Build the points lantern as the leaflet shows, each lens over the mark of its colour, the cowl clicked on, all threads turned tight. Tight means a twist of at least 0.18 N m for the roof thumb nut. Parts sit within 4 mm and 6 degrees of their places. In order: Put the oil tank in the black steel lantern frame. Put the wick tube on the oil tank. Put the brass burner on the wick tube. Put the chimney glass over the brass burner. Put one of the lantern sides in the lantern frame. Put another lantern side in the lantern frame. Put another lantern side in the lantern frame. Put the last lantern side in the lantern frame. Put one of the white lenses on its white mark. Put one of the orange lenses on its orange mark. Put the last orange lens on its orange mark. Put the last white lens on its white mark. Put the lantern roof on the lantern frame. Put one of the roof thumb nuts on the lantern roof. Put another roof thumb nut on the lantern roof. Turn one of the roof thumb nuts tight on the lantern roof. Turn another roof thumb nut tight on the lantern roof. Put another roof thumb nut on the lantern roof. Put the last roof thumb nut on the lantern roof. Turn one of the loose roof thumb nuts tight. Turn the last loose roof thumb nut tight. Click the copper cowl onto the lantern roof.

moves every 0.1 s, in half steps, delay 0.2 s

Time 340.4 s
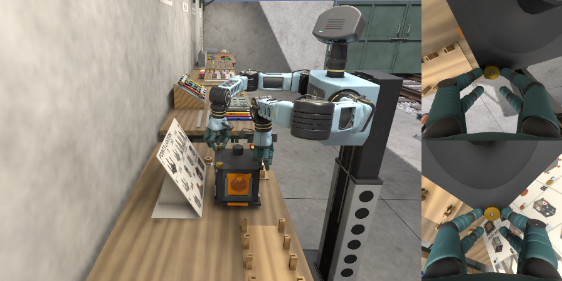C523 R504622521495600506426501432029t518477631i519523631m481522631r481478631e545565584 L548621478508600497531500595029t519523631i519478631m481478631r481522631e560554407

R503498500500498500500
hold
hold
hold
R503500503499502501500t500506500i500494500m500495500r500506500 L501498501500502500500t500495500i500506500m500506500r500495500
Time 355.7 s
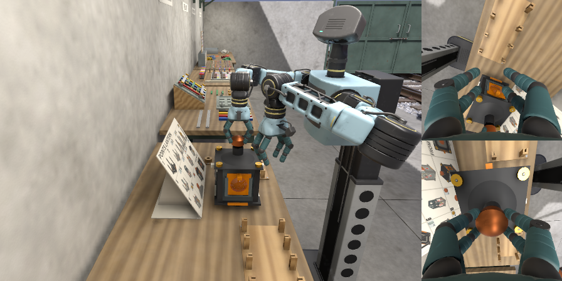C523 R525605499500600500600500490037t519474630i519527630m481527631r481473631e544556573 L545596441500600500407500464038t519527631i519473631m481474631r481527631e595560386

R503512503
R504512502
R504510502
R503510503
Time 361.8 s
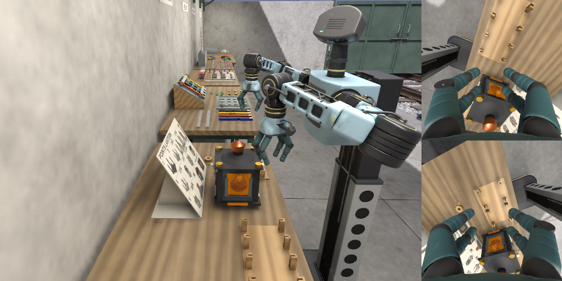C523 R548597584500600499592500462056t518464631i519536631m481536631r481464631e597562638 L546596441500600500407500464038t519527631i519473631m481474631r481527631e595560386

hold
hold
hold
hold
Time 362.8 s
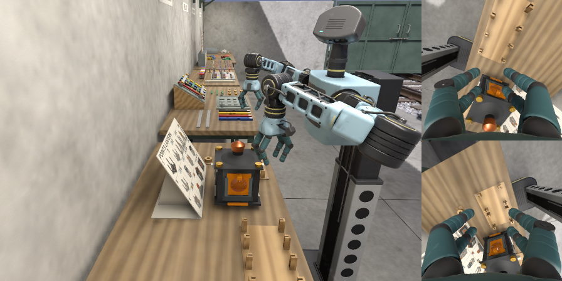C523 R548597586500600500592500461056t518464631i519536631m481536631r481464631e600562639 L545596441500600500407500464038t519527631i519473631m481474631r481527631e595560386

done
